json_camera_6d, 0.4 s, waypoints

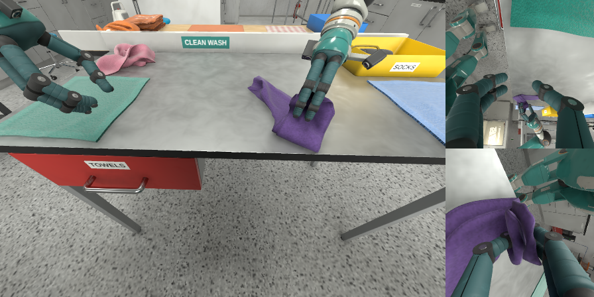R 164 -75 313, -35 93 12, -35 -1 -94, 0, tips 0 -8 146, 12 5 148, -12 5 148. L -222 -95 266, 58 56 59, 4 -74 67, 41, tips 0 29 146, 12 -28 147, -12 -28 147. Base. Head -10 48. Camera 1036, 0 -67 -74
{"right": {"position": [0.164, -0.075, 0.313], "rotation": [0.866, 0.374, -0.331, -0.353, -0.010, -0.935], "gripper": 0.000, "thumb": [0.000, -0.008, 0.146], "index": [0.012, 0.005, 0.148], "middle": [-0.012, 0.005, 0.148]}, "left": {"position": [-0.222, -0.095, 0.266], "rotation": [-0.815, 0.366, 0.449, 0.036, -0.742, 0.669], "gripper": 0.041, "thumb": [0.000, 0.029, 0.146], "index": [0.012, -0.028, 0.147], "middle": [-0.012, -0.028, 0.147]}, "base": [0.000, 0.000, 0.000], "head": [-0.174, 0.838]}

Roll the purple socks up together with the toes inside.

{"right": {"position": [0.169, -0.073, 0.326], "rotation": [0.866, 0.374, -0.331, -0.337, -0.052, -0.940], "gripper": 0.000, "thumb": [0.000, 0.008, 0.139], "index": [0.012, -0.008, 0.142], "middle": [-0.012, -0.008, 0.142]}, "left": {"position": [-0.222, -0.095, 0.266], "rotation": [-0.815, 0.366, 0.450, 0.036, -0.742, 0.669], "gripper": 0.041, "thumb": [0.000, 0.029, 0.146], "index": [0.012, -0.028, 0.147], "middle": [-0.012, -0.029, 0.146]}, "base": [0.000, 0.000, 0.000], "head": [-0.173, 0.838]}
